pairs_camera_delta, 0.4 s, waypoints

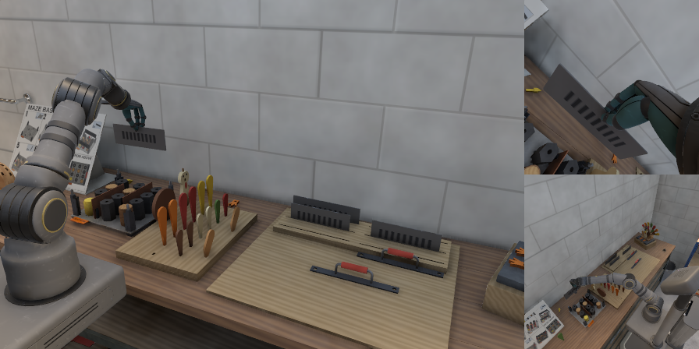R -409 -156 1405, 10 85 51, 40 -50 77, 0, tips 13 33 104, 17 43 105, 4 44 105. Base. Camera 657, 1 -93 -38

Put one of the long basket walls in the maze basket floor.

position x=-1 y=+82 z=+33 rotation rx=+0.5 ry=-0.3 rz=+0.8 grip=+1 thumb thumb_x=+2 thumb_y=+12 thumb_z=-5 index index_x=+0 index_y=-7 index_z=-3 middle middle_x=+0 middle_y=-4 middle_z=-2 | base forward=+0 left=+0 turn_left=+0.0
